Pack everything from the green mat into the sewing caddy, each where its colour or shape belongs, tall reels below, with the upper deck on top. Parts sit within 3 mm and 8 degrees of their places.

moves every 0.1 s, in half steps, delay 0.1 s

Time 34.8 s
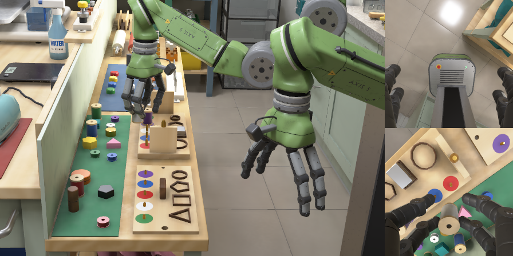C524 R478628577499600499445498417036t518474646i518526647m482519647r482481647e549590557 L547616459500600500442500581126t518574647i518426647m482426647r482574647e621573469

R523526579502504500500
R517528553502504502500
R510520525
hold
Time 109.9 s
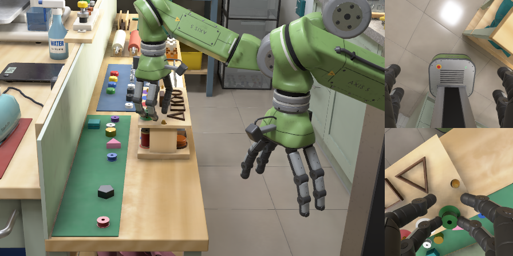C524 R484627569502600502458502409032t518476647i518524646m482518646r482483647e556583554 L547616458500600500442500581126t518574647i518426647m482426647r482574647e620573469

R504502500
hold
hold
Rm500506500r500492500
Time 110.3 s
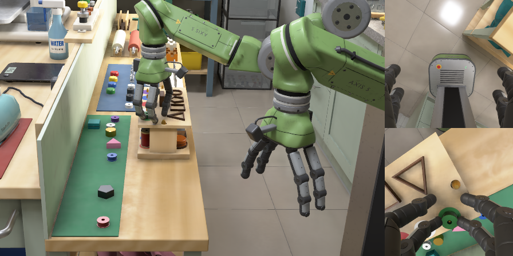C524 R484628569501600502458502410032t518476647i518524646m482518646r482483647e557584554 L547616459500600500442500581126t518574647i518426647m482426647r482574647e620573469

Rm500510500r500489500
Rm500511500r500490499
Rm500506500
Rm500499500r500500499
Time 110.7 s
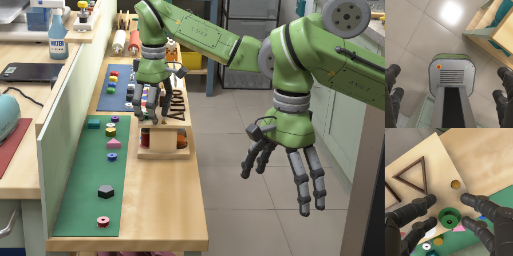C524 R484628569501600502458502409032t518476647i518524646m482527647r482474647e557584554 L547616459500600500442500581126t518574647i518426647m482426647r482574647e620573469

Rr500502500
Rm500497500
hold
Rm500499500
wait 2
R498484498500498500500m500499500r500501500
R490472493500494500500
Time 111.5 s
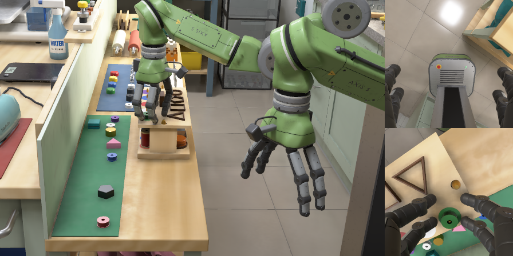C524 R484628569501600502458502409032t518476647i518524646m482525646r482475647e557584554 L547616459500600500442500581126t518574647i518426647m482426647r482574647e620573469

R468472470500482500500
R451484443500470500500
R445492419498462502500
R453498409498460502500
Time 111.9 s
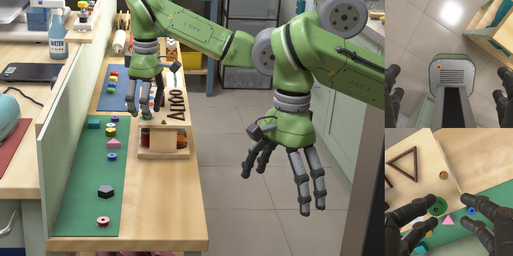C524 R478624563501600502468502405032t518476647i518524646m482524646r482476646e551581554 L547616459500600500442500581126t518574647i518426647m482426647r482574647e620573469

R460504404498460502500
R466510402498460502500
R470516402498460502500
R474522401498460500500
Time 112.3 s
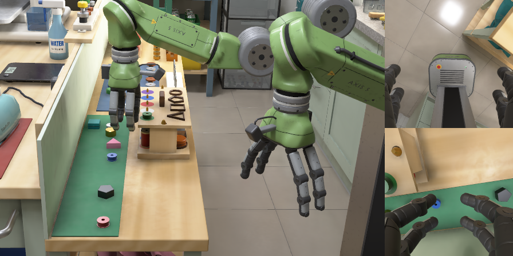C524 R468625544500600502496502400032t518476647i518524646m482524646r482476646e543580549 L547616458500600500442500581126t518574647i518426647m482426647r482574647e620573469

R480532403498460500500
R487542409498460502500
R497556422498460502500
R508566437498462502500
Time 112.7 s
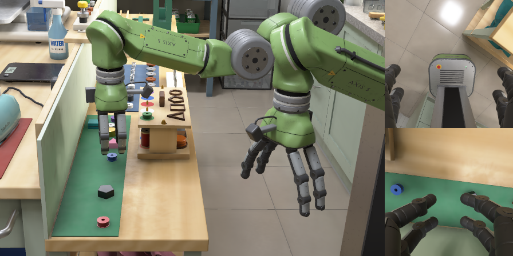C524 R463631524500600501524501403032t518476647i518524646m482524646r482476646e537580542 L547616458500600500442500581126t518574647i518426647m482426647r482574647e621573469

R518562461496468502500
R519550483496478502500
R514530497498488502500
hold
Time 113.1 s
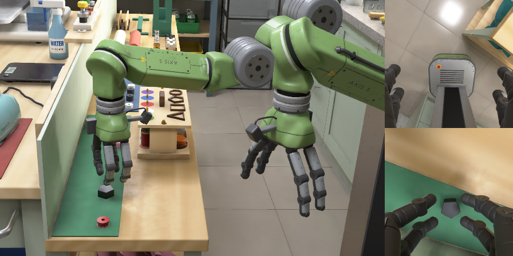C524 R465644515500600500546500411032t518476647i518524646m482524646r482476646e539584539 L547616458500600500442500581126t518574647i518426647m482426647r482574647e621573469

hold
hold
hold
R502506500t500497500i500503500m500503500r500497500
R502514500t500496500i500504500m500504500r500496500
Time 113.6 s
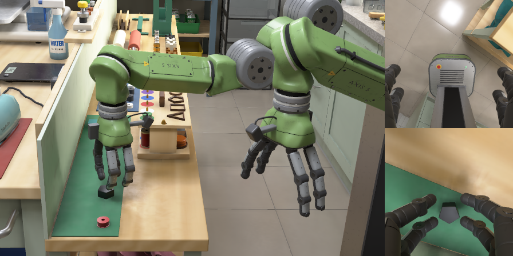C524 R466645515499600500547500412032t518476647i518524646m482524646r482476646e540584539 L547616458500600500442500581126t518574647i518426647m482426647r482574647e621573469

R504518500i500504500
R502516500
R502514500
R502510500
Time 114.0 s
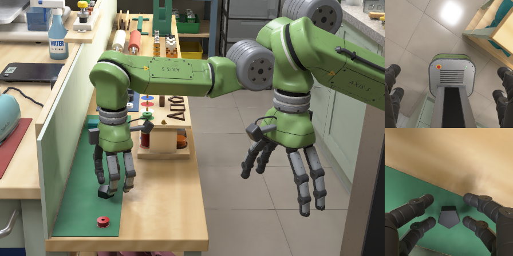C524 R466649515499600500547500412039t518472647i518528647m482528646r482472647e540585539 L547616458500600500442500581126t518574647i518426647m482426647r482574647e621573469

hold
R502500500500500500500
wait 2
Rm500492500r500507500
hold
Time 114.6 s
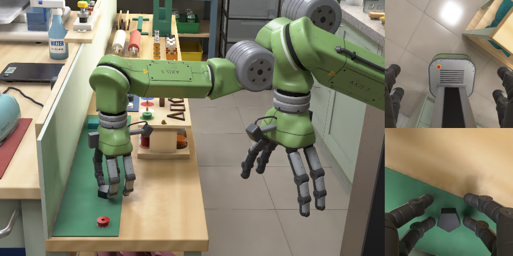C524 R466650515499600500547500412040t518472647i518528647m482528646r482472647e539585539 L547616458500600500442500581126t518574647i518426647m482426647r482574647e621573469

hold
Rm500495500r500504500
Rm500492499r500506499
R502498502m500489499r500508499
Rm500487498r500510498
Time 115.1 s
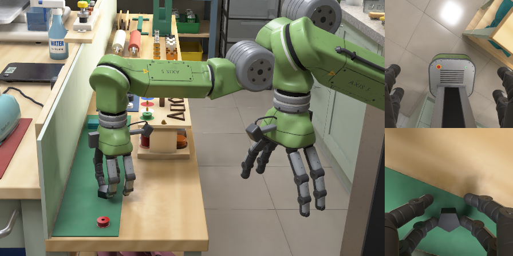C524 R466650515499600500547500412040t518472647i518528647m482522647r482476647e539585539 L547616458500600500442500581126t518574647i518426647m482426647r482574647e621573469

Rm500486496r500512497
Rm500486495r500515495
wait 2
R508480502500502500500
R516458505500504500500
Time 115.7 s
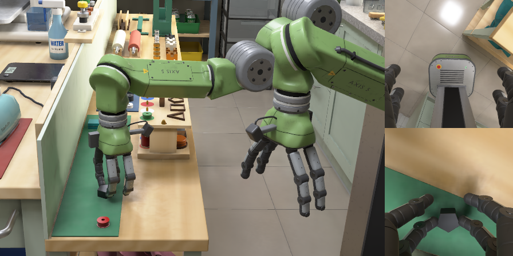C524 R466650515499600500547500412040t518472647i518528647m482521648r482477647e540585539 L547616458500600500442500581126t518574647i518426647m482426647r482574647e621573469

R529434518500506500500
R542422536500510500500
R549422555500512500500
R552430569500512500500
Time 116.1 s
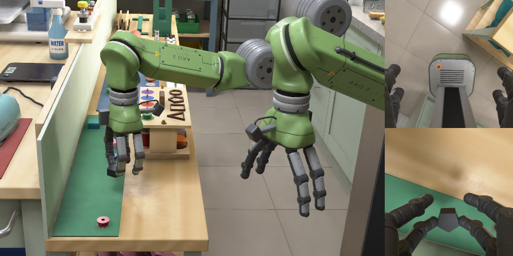C524 R472637520499600500542500409040t518472647i518528647m482521648r482477647e545585542 L547616458500600500442500581126t518574647i518426647m482426647r482574647e621573469

R553442581500512498500
R553450589502514498500
R552460595502514498500
R550466597502512498500
